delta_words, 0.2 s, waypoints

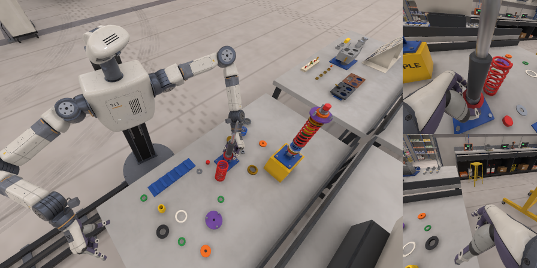R -336 791 100, 59 80 11, 19 0 -98, 72, tips 15 -12 123, 15 106 124, 6 43 74, -10 40 66, -21 39 60. L 182 907 541, -49 77 -42, -64 1 77, 34, tips 16 -12 125, 15 -77 125, 6 -45 63, -10 -43 56, -22 -42 51. Base. Camera 987, 2 80 60, 100 -3 0

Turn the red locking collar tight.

R right 0 open 1t500500500i500500500m500500499r500500500l500500500 L left 1 up 1 near 1 cw 7 close 15t497475496i503521496m500500500r500500500l501501501 B500500500
